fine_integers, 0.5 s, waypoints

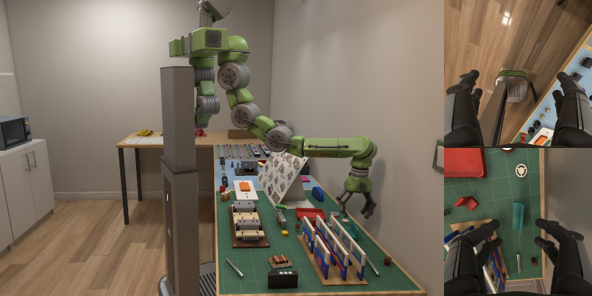R 408 -587 902, -1 0 -100, 88 -48 -1, 60, tips 18 -38 146, 18 38 147, -18 38 147, -18 -37 147. L 68 547 1006, 0 -1 -100, 100 1 0, 126, tips 18 74 147, 18 -74 147, -18 -74 147, -18 74 147. Base. Camera -471 -1332 1407, 39 89 -24, 92 -40 0
40821,-58704,90175,-26950,-16011,54,5956,1842,-3788,14649,1842,3768,14667,-1842,3767,14667,-1843,-3736,14668,6840,54743,100600,22030,22329,-44,12610,1842,7400,14658,1842,-7408,14654,-1842,-7408,14654,-1842,7407,14654,0,0,0

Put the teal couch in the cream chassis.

41075,-58930,88595,-27231,-15655,-41,5956,1842,-3647,14650,1842,3633,14669,-1842,3633,14669,-1842,-3603,14669,6850,54710,100625,22031,22331,-49,12610,1841,7401,14657,1842,-7409,14653,-1842,-7409,14653,-1842,7408,14653,-6,5,1
